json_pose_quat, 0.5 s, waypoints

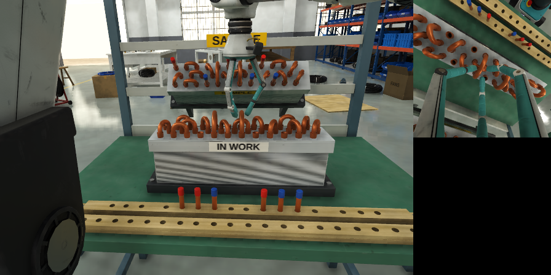R 595 -203 204, 0 0 -100, 1 100 0, 27, tips 0 -22 200, 16 9 199, -16 9 199. Base. Camera -121 -179 405, 93 9 -36, 8 -100 -3
{"arm": {"position": [0.595, -0.203, 0.204], "rotation": [0.000, -0.004, -1.000, 0.001], "gripper": 0.027, "thumb": [0.000, -0.022, 0.200], "index": [0.016, 0.009, 0.199], "middle": [-0.016, 0.009, 0.199]}, "base": [0.000, 0.000, 0.000]}

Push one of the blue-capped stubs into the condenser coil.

{"arm": {"position": [0.586, -0.212, 0.232], "rotation": [0.000, -0.035, -0.999, 0.000], "gripper": 0.029, "thumb": [0.000, -0.021, 0.199], "index": [0.018, 0.011, 0.199], "middle": [-0.018, 0.011, 0.199]}}
